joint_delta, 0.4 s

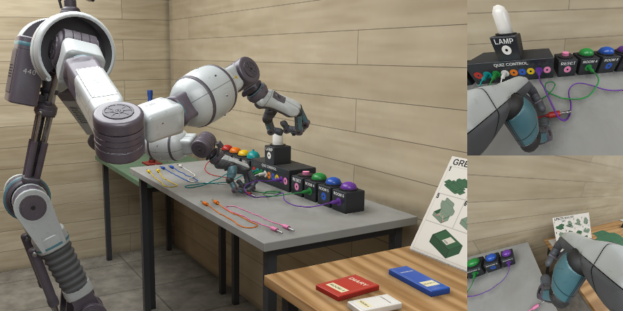R joints 0 67 19 125 48 -69 77, 585 -479 302, 30 36 -88, 76 -65 0, 10, tips 24 37 133, 26 80 135, 9 54 92. L joints 46 32 -56 97 22 -53 76, 709 15 4, 5 -47 -88, -99 -16 3, 4, tips 24 -41 133, 27 -76 135, 8 -54 93. Torso joints 539. Base. Camera -358 -1963 553, 45 88 -17, 89 -46 -1

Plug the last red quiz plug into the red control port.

R500500498499500501500499t500500500i499500500m500500500 L503482489485484500511501t500500500i500500500m500500500 B500500500
